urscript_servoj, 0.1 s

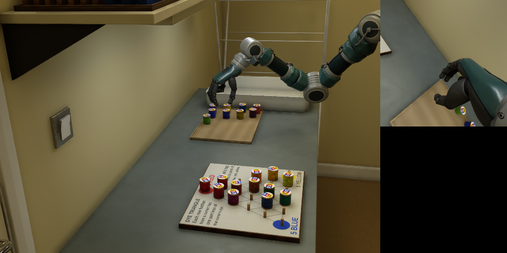R joints -4 38 46 105 33 -87 4, 393 -577 169, 5 -2 -100, 84 -54 5, 39, tips 15 20 124, 24 74 125, 6 74 125, -10 40 66, -22 39 60. Torso joints 791. Base. Camera 1589 512 708, -64 -68 -37, -72 69 -4
servoj([-0.0633, 0.6692, 0.8051, 1.8388, 0.5823, -1.5105, 0.0679])
rq_move(152)
set_thumb([0.015, 0.020, 0.124])
set_index([0.024, 0.074, 0.125])
set_middle([0.006, 0.074, 0.125])
set_ring([-0.010, 0.040, 0.066])
set_little([-0.022, 0.039, 0.060])
set_torso([0.791])
set_base([0.000, 0.000, 0.0000])

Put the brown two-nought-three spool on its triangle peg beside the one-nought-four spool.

servoj([-0.0971, 0.6728, 0.8874, 1.7286, 0.5646, -1.4361, 0.0199])
set_ring([-0.010, 0.041, 0.066])
set_little([-0.021, 0.039, 0.059])
